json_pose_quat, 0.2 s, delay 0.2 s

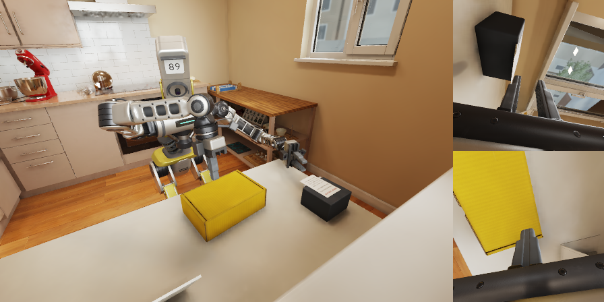R 553 -119 969, 21 1 -98, 98 2 21, 0. L 595 256 885, 92 -39 0, 0 0 100, 25. Base. Camera 999 -370 1309, -74 49 -45, 57 82 -3
{"right": {"position": [0.553, -0.119, 0.969], "rotation": [0.072, 0.696, 0.710, 0.076], "gripper": 0.000}, "left": {"position": [0.595, 0.256, 0.885], "rotation": [0.589, 0.589, 0.391, 0.392], "gripper": 0.025}, "base": [0.000, 0.000, 0.000]}

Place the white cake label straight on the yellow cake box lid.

{"right": {"position": [0.553, -0.119, 0.968]}, "left": {"position": [0.623, 0.244, 0.856], "rotation": [0.589, 0.588, 0.391, 0.392], "gripper": 0.024}}
